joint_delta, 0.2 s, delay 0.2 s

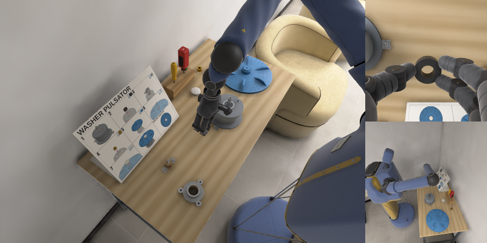R joints 116 20 -107 124 -69 15 103, 575 25 148, 1 2 -100, 0 100 2, 29, tips 0 -26 176, 15 26 178, -15 25 178. Torso joints 602. Base. Camera 334 503 940, 34 -45 -82, -80 -60 0

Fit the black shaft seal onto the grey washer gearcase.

R541605487544471533476485t500510497i500491498m500493498 B500500500
